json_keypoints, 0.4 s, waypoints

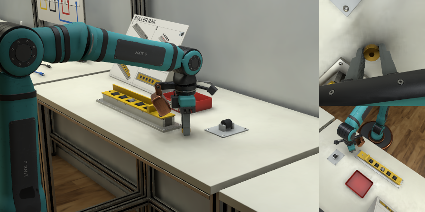R 553 -265 15, 0 0 -100, -88 -48 0, 26. Camera -916 -833 602, 87 39 -31, 40 -92 -3
{"arm": {"points": [553.1, -264.9, 134.7, 573.4, -253.8, 14.7, 532.9, -276.0, 14.6]}}

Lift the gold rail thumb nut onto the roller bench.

{"arm": {"points": [553.7, -264.4, 134.2, 581.9, -248.9, 14.2, 525.6, -279.8, 14.1]}}
